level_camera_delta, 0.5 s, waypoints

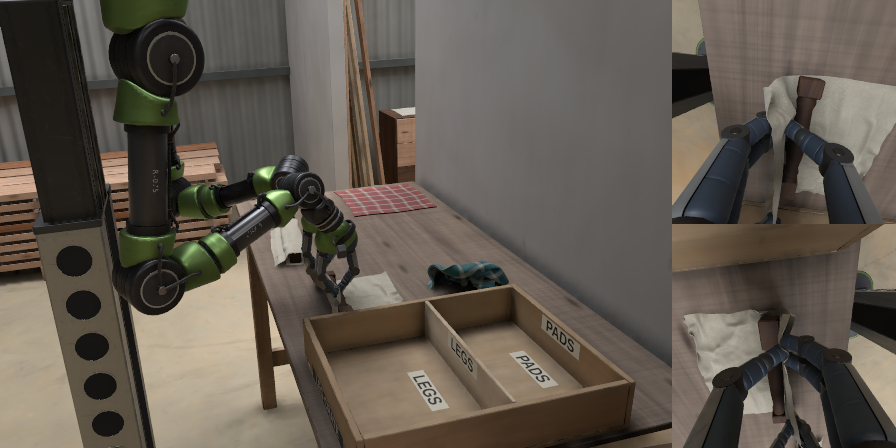R -24 593 1199, -3 100 -1, -97 -3 -24, 0, tips 0 -6 145, 12 5 146, -12 5 147. L -65 609 1359, -6 100 -1, 97 6 25, 0, tips 0 7 146, 12 -4 148, -12 -5 148. Base. Camera 685, -2 35 94, 100 4 0

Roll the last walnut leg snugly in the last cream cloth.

R526499508494502526500t500506498i500496498m500493497 L521500510494501526500t500490496i500509496m500508496 B500501500
